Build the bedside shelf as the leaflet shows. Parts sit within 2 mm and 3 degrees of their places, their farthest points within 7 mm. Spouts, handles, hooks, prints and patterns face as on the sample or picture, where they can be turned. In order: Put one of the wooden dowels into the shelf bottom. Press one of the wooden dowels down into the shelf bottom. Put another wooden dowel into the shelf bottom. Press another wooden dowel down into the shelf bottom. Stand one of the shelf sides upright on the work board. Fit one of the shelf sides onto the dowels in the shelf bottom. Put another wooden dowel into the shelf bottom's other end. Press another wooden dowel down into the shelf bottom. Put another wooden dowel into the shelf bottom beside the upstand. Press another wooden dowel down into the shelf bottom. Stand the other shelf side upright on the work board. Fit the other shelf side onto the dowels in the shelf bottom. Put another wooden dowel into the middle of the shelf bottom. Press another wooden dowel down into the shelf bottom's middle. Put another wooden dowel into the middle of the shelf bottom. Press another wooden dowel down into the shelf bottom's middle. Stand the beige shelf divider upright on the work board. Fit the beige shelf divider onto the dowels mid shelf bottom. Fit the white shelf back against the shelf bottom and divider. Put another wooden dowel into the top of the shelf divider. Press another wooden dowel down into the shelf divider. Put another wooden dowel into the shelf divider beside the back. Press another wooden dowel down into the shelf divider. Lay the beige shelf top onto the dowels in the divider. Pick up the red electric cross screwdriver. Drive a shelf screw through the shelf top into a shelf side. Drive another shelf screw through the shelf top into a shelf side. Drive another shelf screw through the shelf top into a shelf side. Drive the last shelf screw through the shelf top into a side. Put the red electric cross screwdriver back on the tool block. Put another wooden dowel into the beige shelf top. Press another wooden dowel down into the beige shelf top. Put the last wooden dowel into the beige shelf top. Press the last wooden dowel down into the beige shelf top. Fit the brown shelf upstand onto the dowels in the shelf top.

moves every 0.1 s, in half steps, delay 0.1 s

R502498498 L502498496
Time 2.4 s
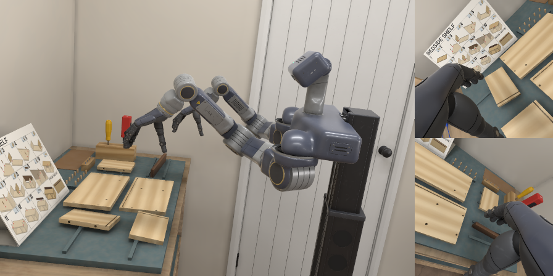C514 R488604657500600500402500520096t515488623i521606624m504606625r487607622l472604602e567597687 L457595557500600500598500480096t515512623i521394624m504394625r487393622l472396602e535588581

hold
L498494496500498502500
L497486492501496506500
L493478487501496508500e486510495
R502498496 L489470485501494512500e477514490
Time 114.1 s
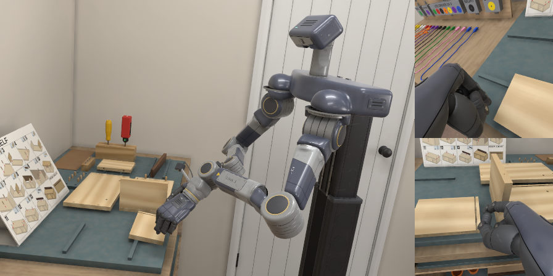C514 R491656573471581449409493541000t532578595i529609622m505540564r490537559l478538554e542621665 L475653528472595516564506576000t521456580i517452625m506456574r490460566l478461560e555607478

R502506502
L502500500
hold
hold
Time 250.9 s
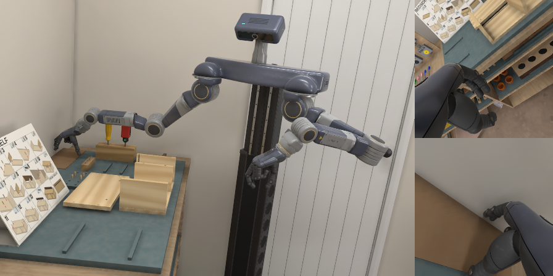C514 R344657718495598518402492518096t515488623i524606624m506608625r490540566l479539560e451610701 L555621567501600500600499494034t515478625i524429625m506429626r490460566l478461560e652586586

R505504507499506488500
R506502505499504490500
R504504502
R500504500
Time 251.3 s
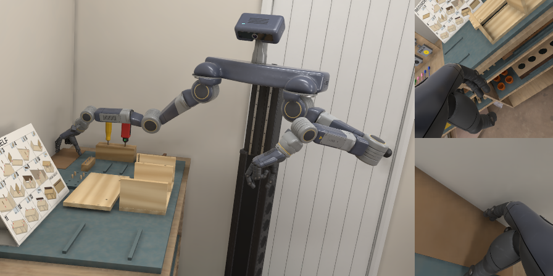C514 R345659719504599517402501521096t515488623i524606624m506607625r490540566l479539560e446606700 L555621567501600500600499494034t515478625i524429625m506429626r490460566l478461560e652586586

R500506500
R498504502
R500504502
R500504500
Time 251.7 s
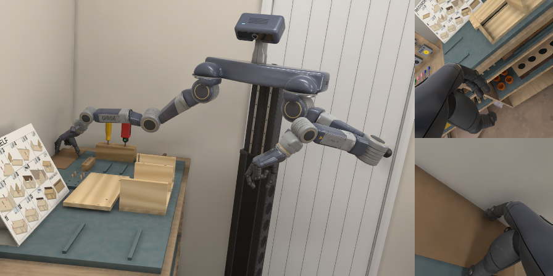C514 R344660719504599517402501521096t515488623i524606624m506607625r490540566l479539560e445605700 L555621567501600500600499494034t515478625i524429625m506429626r490460566l478461560e652586586

hold
hold
hold
R502500502
R502504502
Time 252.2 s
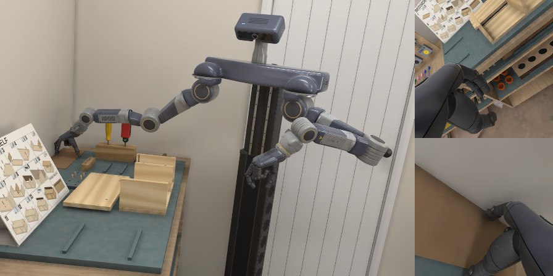C514 R344661719504599517402501521096t515488623i524606624m506607625r490540566l479539560e445604699 L555621567501600500600499494034t515478625i524429625m506429626r490460566l478461560e652586586

R500506500
R500506500
R502504500
R502504500
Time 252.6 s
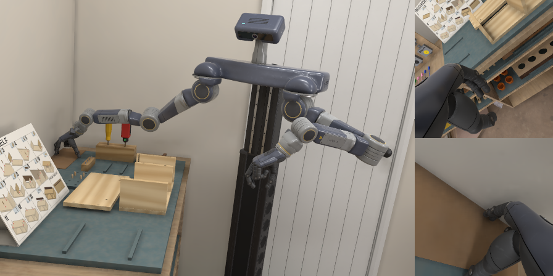C514 R344663719504599517402501521096t515488623i524606624m506607625r490540566l479539560e445604699 L555621567501600500600499494034t515478625i524429625m506429626r490460566l478461560e652586586

R502504500
R504506500m501499500
R504506500
R504508500m501499501
